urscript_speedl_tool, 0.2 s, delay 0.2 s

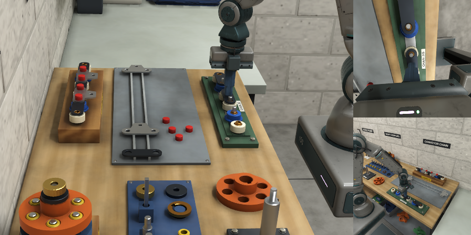R 173 644 1479, 0 100 0, 100 0 8, 0. Base. Camera 698, 2 44 90, 100 -5 0

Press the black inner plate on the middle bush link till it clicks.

speedl(in_tool([0.000, -0.002, 0.003, 0.00, 0.00, 0.00]), a=5)
rq_move(254)
set_base([0.000, 0.000, 0.00])
